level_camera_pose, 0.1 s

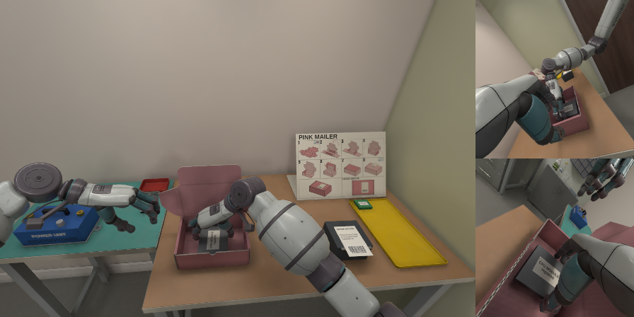R -87 641 506, -2 98 21, -100 -1 -4, 100, tips 22 -2 153, 29 119 155, 6 117 154. L -279 486 425, 34 94 10, -90 35 -25, 50, tips 21 -23 153, 30 -93 154, 6 -93 155. Base. Head 9 32. Camera 686, 0 53 85, 100 0 0
R478660377498598521400499496100t500500500i500500500m500500500 L430621356534594510410535475050t500500500i500500500m500500500 B500500500 E500500

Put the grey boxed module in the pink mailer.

R478657376499598521400499496103t500498500i500502500m500504500
